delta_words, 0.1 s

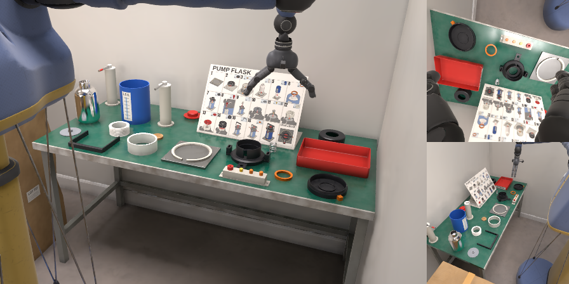R 255 508 1478, 2 100 4, -99 1 17, 152, tips 0 -119 156, 15 119 160, -15 119 160. Base. Camera 846, 1 43 90, 100 -2 0

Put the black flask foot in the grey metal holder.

R right 5 up 2 near 9 tipnear 1 cw 2t500500501i500499500m500499500
